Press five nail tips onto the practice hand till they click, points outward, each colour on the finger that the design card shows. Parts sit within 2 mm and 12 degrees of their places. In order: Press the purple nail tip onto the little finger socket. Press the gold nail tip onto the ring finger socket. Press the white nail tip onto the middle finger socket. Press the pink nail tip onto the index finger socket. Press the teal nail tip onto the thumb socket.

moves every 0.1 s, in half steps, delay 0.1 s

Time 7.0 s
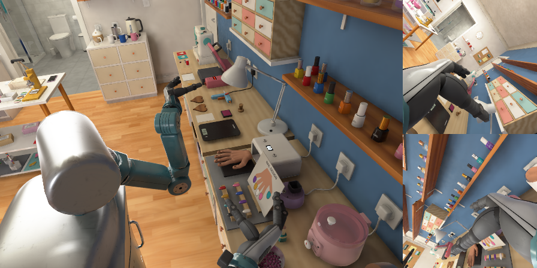C537 R517623345486486598598509515096t515488623i521606624m504606625e478689261 L475598464568486572571492430096t515512623i521394624m504394625e458677417

hold
Lm500502500
Li498500500m500519499
Li496500500m500544485
Li495500500m501555462
Lm502542456
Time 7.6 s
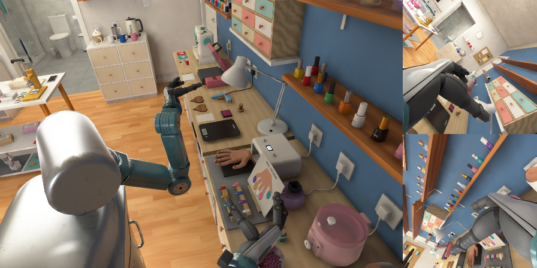C537 R517623345486486598598509515096t515488623i521606624m504606625e478689261 L475598464568486572571492430086t515512623i518395624m504427618e458677417

Li498500500m502519468
Lm501505486
Lm500501493
Li499501500m500500495
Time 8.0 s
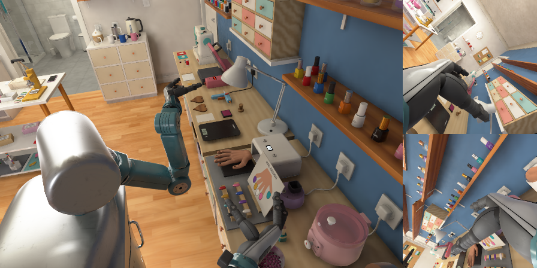C537 R517623345486486598598509515096t515488623i521606624m504606625e478689261 L475598464568486572571492430072t515512623i516395624m506457578e458677417

L502500493t500494501i499506501m500500497
L508500483t500489501i500511501e501498504
L508500483t500488501i500514498e500496506
L504500491t500489499i500513493e499498504
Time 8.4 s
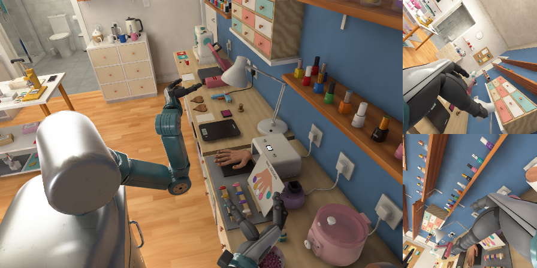C537 R517623345486486598598509515096t515488623i521606624m504606625e478689261 L477598461568486572571492430056t515502624i515407625m506457575e458676418

L501500498t500489493i500513485
Lt500488486i501512485
Lt500489484i501510490
Lt501491488i502510496
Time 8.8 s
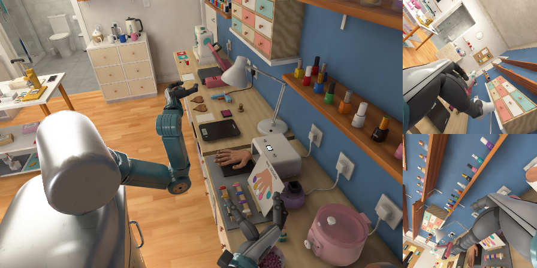C537 R517623345486486598598509515096t515488623i521606624m504606625e478689261 L477598461568486572571492430034t516489615i516422610m506457575e458676418

Lt501488494i501510499
Lt501490498i501505500
R500498500 L500498500t501489499i500505500
R498488501e497492505 L498488501i501504500e511494462
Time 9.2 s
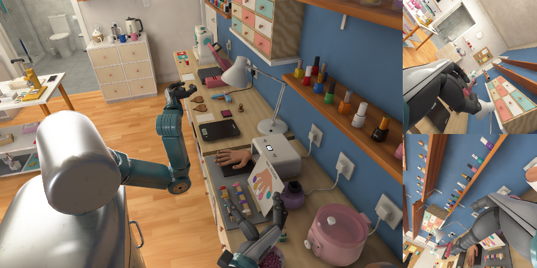C537 R517623345486486598598509515096t515488623i521606624m504606625e478689261 L477598461568486572571492430016t517475607i517432608m506457575e458676418

R498474499e492478508 L496474499t500498499i501508497m500500498e516480427
R497458497e489462507 L495458497t500504500i500502500m500499500e514464413
R498448499e494452508 L498448499t500500501m500500501e513448418
R498444501499500498500e498448509 L500444500499500498500t501498500m500500501e512440427
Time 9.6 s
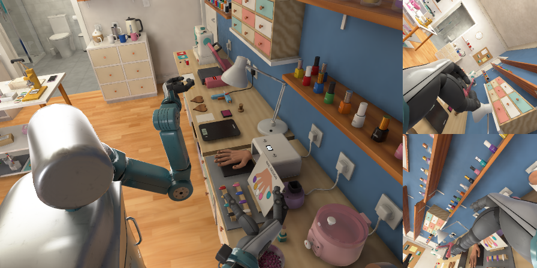C537 R517615345486486598598509515096t515488623i521606624m504606625e477682262 L476590461568486572571492430013t517474606i518436607m506456574e462668402

R501450502e493452506 L500452500t500496500i500501500e504446443
R500456500500500500500e490454503 L500456500t501489495i502512494m500500498e495450452
R500460500e488456501 L501458502t502481490i504520488m500500497e494450454
R502458499e490456503 L502458499t500501501i500497501m500500501e494448454
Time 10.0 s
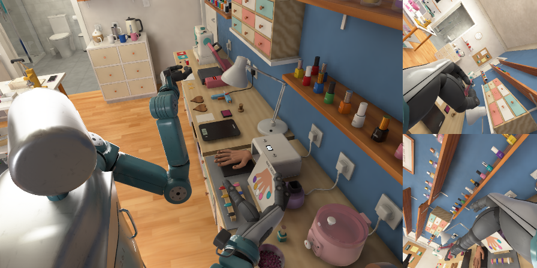C537 R517605345486486598598509515096t515488623i521606624m504606625e475672263 L476580461568485572571491430000t518462602i520446602m506457573e462656391

R502458501e490456503 L504460499m500500502e494448454
R502464501e488458501 L504464501501500502500e491448451
R502476501e481466499 L502474501e487456450
L502490499e493472456
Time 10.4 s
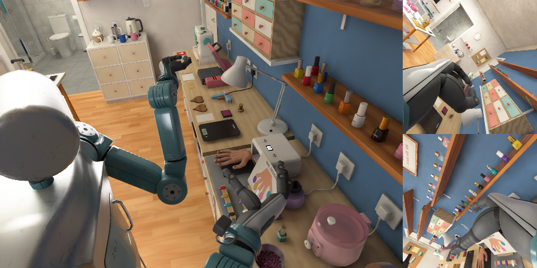C537 R517598345486486598598508515096t515488623i521606624m504606625e473665264 L476573461568486572571492430007t518469606i518436607m506457574e461648384

R502498499501500502500 Le498488476
L502502501
hold
R498498501
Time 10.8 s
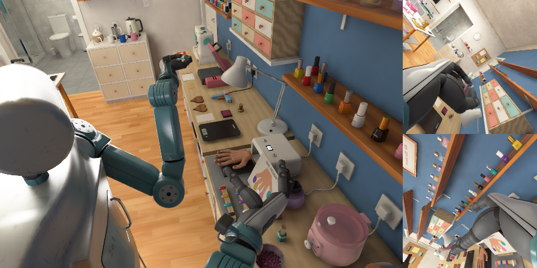C537 R518597345486486598598509515096t515488623i521606624m504606625e472663264 L477573461568486572571492430008t518470607i518436607m506457574e460644378

hold
B503502499
B511509497
B523519494
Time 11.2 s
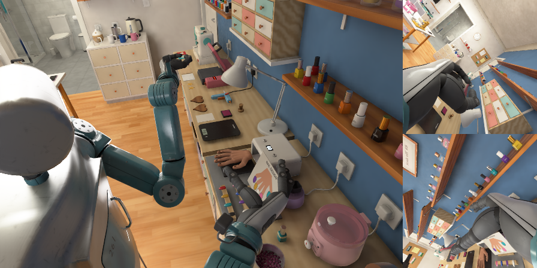C537 R518597346487485598598509515096t515488623i521606624m504606625e473663265 L478572462569486571571492430008t518470607i518436607m506457574e462644380

B533528491
B540533488
B544535487
B543534488
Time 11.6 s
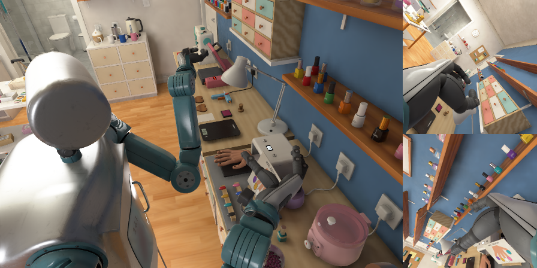C537 R532597360490486598599509511096t515488623i521606624m504606625e484663280 L496573477571486569569492428008t518470607i518436607m506457574e477644395

B537531490
B529524492
B518515495
hold
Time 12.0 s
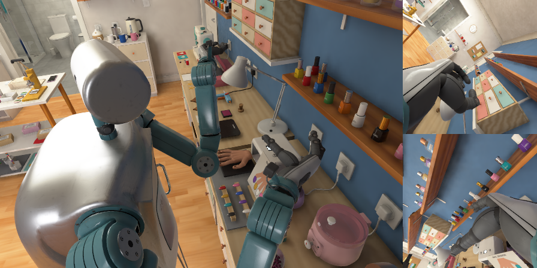C537 R544597371492486599599510509096t515488623i521606624m504606625e493663292 L511573489573486567567492426008t518470607i518436607m506457575e489644407

hold
hold
hold
hold
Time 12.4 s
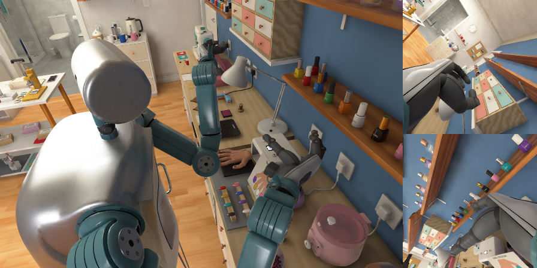C537 R543597370492486599599509509096t515488623i521606624m504606625e493663292 L510572488573486567567492426008t518470607i518436607m506457575e488644406

hold
hold
hold
L499498502502498501500
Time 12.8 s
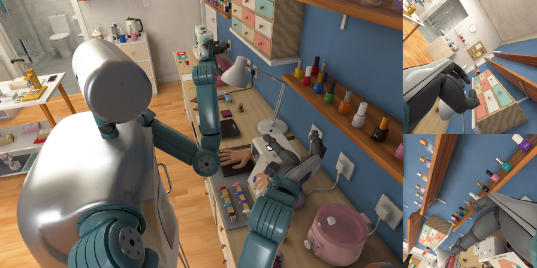C537 R543597370492486599599509509096t515488623i521606624m504606625e493663292 L510572488573486567567492426008t518470607i518436607m506457574e488644406

L491490505509494502500
L482480509515490502500
L472470512524484504500
L464460514531478506500
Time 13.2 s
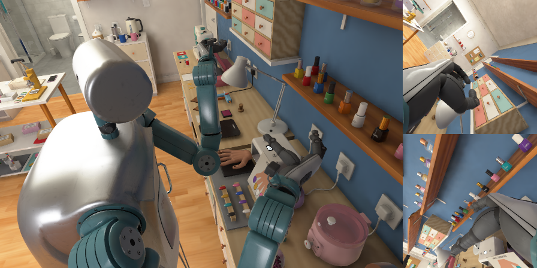C537 R543597370492486599599509509096t515488623i521606624m504606625e493663292 L507569490569482570571499429008t518470607i518436607m506457575e488645409

L459450509540474510500
L456440499549470514500
L457432487556466516500e477528568
L462426473563466520500e472526574
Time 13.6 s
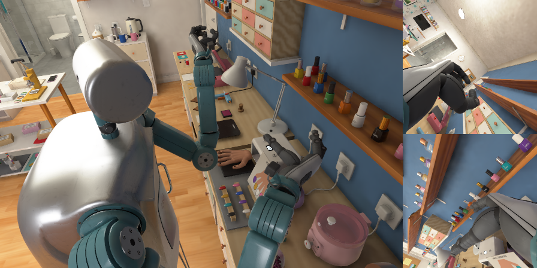C537 R543597370492486599599509509096t515488623i521606624m504606625e493663292 L497556490555462574583529453008t518470607i518436607m506457575e484652424

L474424455571464525500e465526586
L487428437577464531500e455524595
L508438419580464537500e448518601
L527454406584464544500e438512603
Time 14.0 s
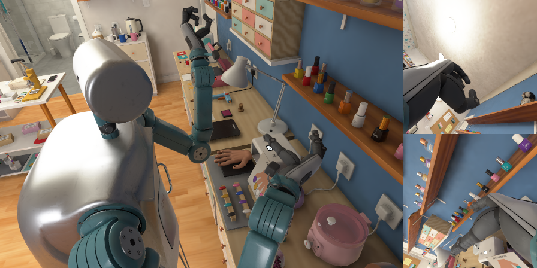C537 R544597370492486599599509509096t515488623i521606624m504606625e493663292 L494540477549436560579561500008t518470607i518436607m506457575e476656442

L549478398588464549500e431504605
L570506397589464555500e425492607
L587536400589466561500e421480606
L603572398589474569500e421466602
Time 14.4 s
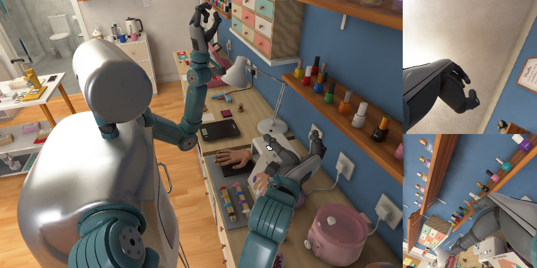C537 R544597370492486599599509509096t515488623i521606624m504606625e493663292 L508540455564430531544567560009t518470607i518436607m506457575e461655463

L612616392586488581500e426454594
L605658398580498590500e431446584
L586694405568508600500e448442570
L551708395546522604500e472448549
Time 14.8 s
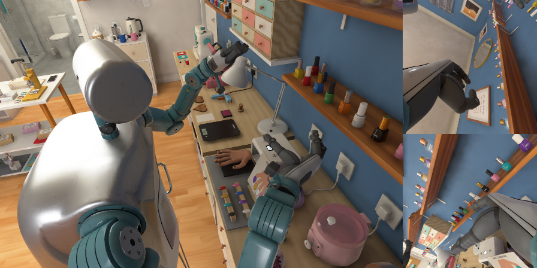C537 R543597370492486599599509509096t515488623i521606624m504606625e493663292 L531572432596472503507538592009t518470607i518436607m506457575e448646480

L512702389523530603500e494460531
L482690399512526598500e505468519
L459678422513518594500e507472517
L442662447515510587500e506474515
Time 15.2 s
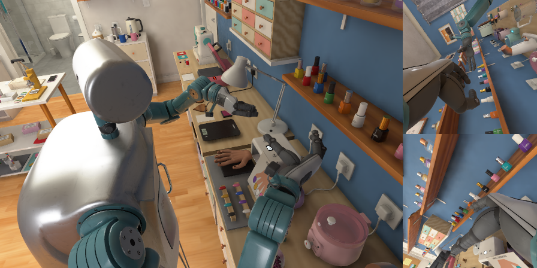C537 R544597370492486599599509509096t515488623i521606624m504606625e493663292 L530616412590542488500527596009t518470607i518436607m506457575e447639484

L434644468515504579500e504476514
L432626485517500570500e501480512
L433606497516496560500e502480508
L439584504515494550500e502486508
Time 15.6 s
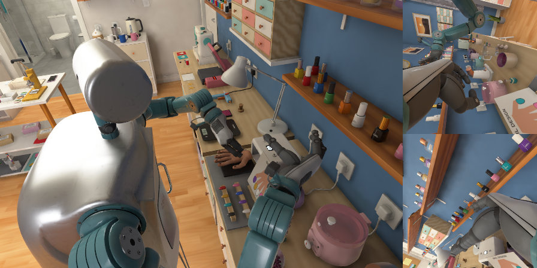C537 R544597370492486599599509509096t515488623i521606624m504606625e493663292 L516642408562578494490515598009t518470607i518436607m506457575e447636486

L446566506515494541500e503490505
L457550509513494532500e502492501
L469534508510496522500e501494502
L481520505506498513500e501498502
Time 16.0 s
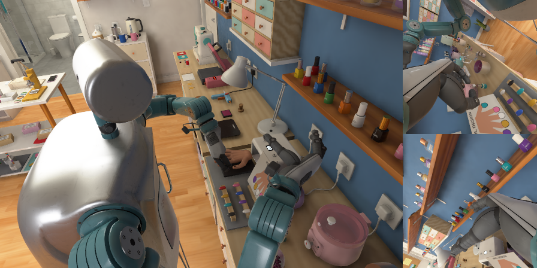C537 R543597370492486599599509509096t515488623i521606624m504606625e493662292 L505656410538592505483502599009t518470607i518436607m506457575e447633488

hold
hold
hold
hold
L506518500
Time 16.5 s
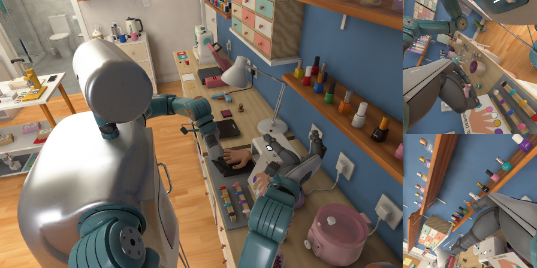C537 R544597370492486599599509509096t515488623i521606624m504606625e493663292 L503657410535594506483500598009t518470607i518436607m506457575e447633488

L515540502
L524566504
L533582506
L537592507
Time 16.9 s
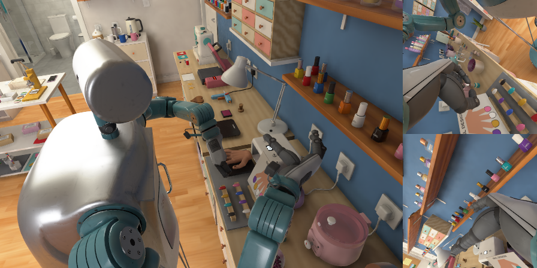C537 R543597370492486599599509509096t515488623i521606624m504606625e493663292 L506665411535594506483500598009t518470607i518436607m506457575e445636487

L537596507500498500500
L535592507e499530480
L533584506e503524481
L526564503
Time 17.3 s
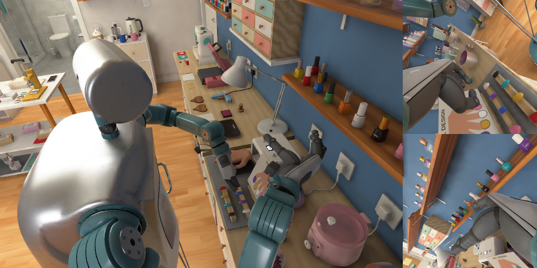C537 R543597370492486599599509509096t515488623i521606624m504606625e493663292 L514684412534594506482500598009t518470607i518436607m506457575e444644482

L517544502
L509522502
hold
hold
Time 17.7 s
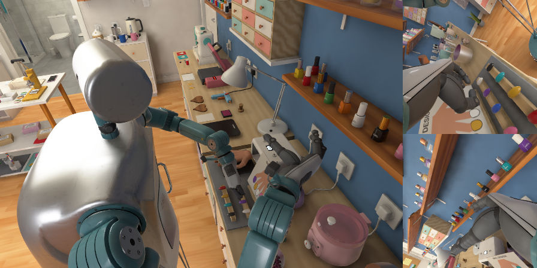C537 R544597370492486599599509509096t515488623i521606624m504606625e493662292 L518695413535594506482500598009t518470607i518436607m506457575e445647480

hold
hold
L499488498500500494500
L499480498500500492500
L506492498497500505500
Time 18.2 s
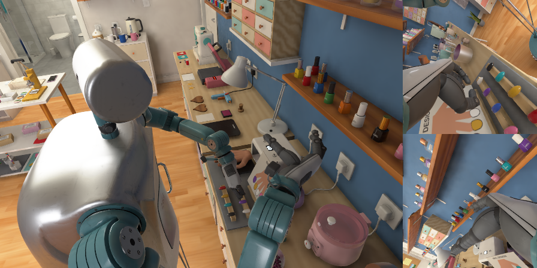C537 R544597370492486599599509509096t515488623i521606624m504606625e493662292 L518693413537593506482501598009t518470607i518436607m506457575e444647480

L515512500495500522500
L519526501494500533500
L519532501493500535500
L517538502493500535500
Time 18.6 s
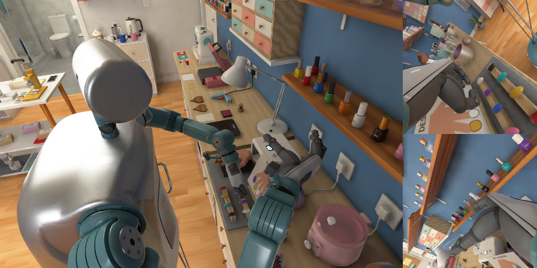C537 R544597370492486599599509509096t515488623i521606624m504606625e493662292 L520696413522598503482501598009t518470607i518436607m506457575e452648476

L517544502494500531500
L513544501495500522500
L506538500497500513500
L502522499498500507500
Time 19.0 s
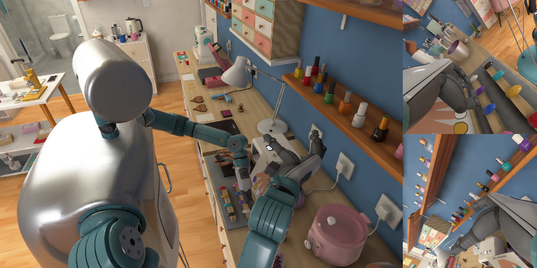C537 R544597370492486599599509509096t515488623i521606624m504606625e493662292 L522704413503600499482502598009t518470607i518436607m506457575e457650472

hold
hold
hold
L501512502
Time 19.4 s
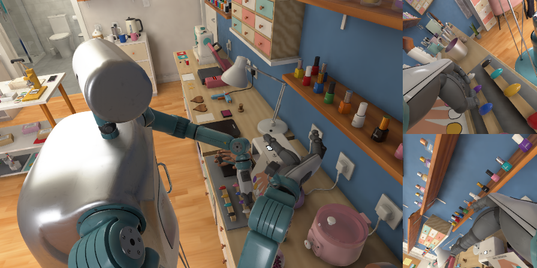C537 R543597370492486599599509509096t515488623i521606624m504606625e493662292 L522707413500600498482502598009t518470607i518436607m506457575e458651470

L501522502
L500522500
L502514499
L501510502
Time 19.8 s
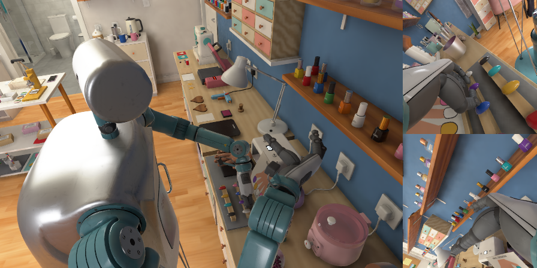C537 R544597370492486599599509509096t515488623i521606624m504606625e493662292 L522711413500600498482502598009t518470607i518436607m506457575e458652469

L499508502
hold
L499506502t500501500
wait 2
L499506502502500499500
